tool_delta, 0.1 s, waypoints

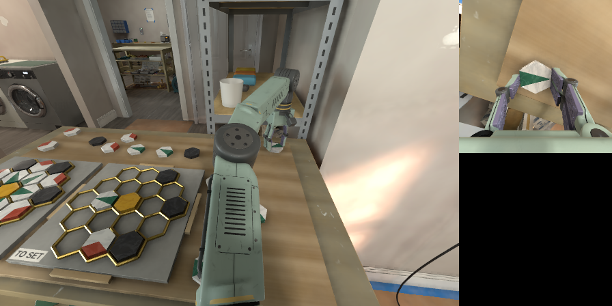R 185 392 636, 0 100 0, -95 0 -33, 57. Base. Head 8 35. Camera 430, 0 57 82, 100 0 0

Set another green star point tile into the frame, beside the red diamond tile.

R500500496500500499492 B501500500
